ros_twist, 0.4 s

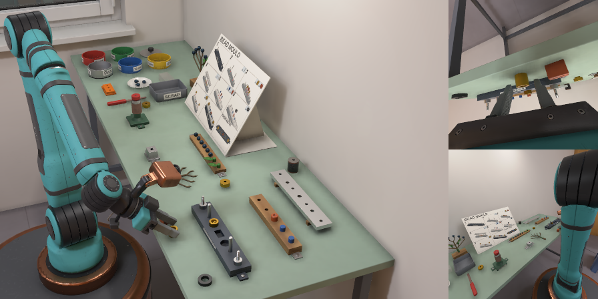R 333 -317 29, 78 -5 -62, 7 100 0, 44. Camera 130 -1571 1050, 23 82 -52, 97 -26 1

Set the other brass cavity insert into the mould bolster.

twist: {linear: {x: 0.004, y: -0.003, z: 0.010}, angular: {x: 0.00, y: 0.00, z: 0.00}}
gripper: {position: 0.000}
